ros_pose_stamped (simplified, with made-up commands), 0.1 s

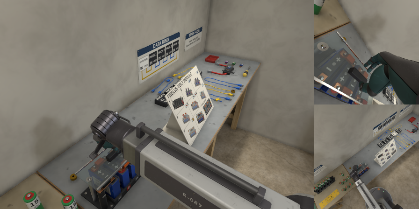R 641 -98 183, -14 -39 -91, 99 -10 -11, 42, tips 14 21 122, 25 83 123, 6 74 123, -8 29 69, -18 31 60. Base. Camera 177 283 762, 46 -70 -55, -83 -55 0
pose: {position: {x: 0.6412, y: -0.0977, z: 0.1834}, orientation: {x: 0.716, y: 0.665, z: -0.187, w: 0.096}}
gripper: {position: 0.0423}
thumb: {thumb_x: 0.0141, thumb_y: 0.0212, thumb_z: 0.1219}
index: {index_x: 0.0248, index_y: 0.0833, index_z: 0.1229}
middle: {middle_x: 0.0059, middle_y: 0.0737, middle_z: 0.1226}
ring: {ring_x: -0.0084, ring_y: 0.0290, ring_z: 0.0692}
little: {little_x: -0.0176, little_y: 0.0308, little_z: 0.0600}
base: {forward: 0.0000, left: 0.0000, turn_left: 0.000}

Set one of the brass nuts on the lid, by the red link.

pose: {position: {x: 0.6614, y: -0.0822, z: 0.2107}, orientation: {x: 0.790, y: 0.584, z: -0.161, w: 0.092}}
gripper: {position: 0.0452}
thumb: {thumb_x: 0.0144, thumb_y: 0.0177, thumb_z: 0.1224}
index: {index_x: 0.0237, index_y: 0.0785, index_z: 0.1229}
middle: {middle_x: 0.0059, middle_y: 0.0768, middle_z: 0.1231}
ring: {ring_x: -0.0083, ring_y: 0.0309, ring_z: 0.0756}
little: {little_x: -0.0176, little_y: 0.0314, little_z: 0.0667}
base: {forward: -0.0001, left: 0.0001, turn_left: 0.000}
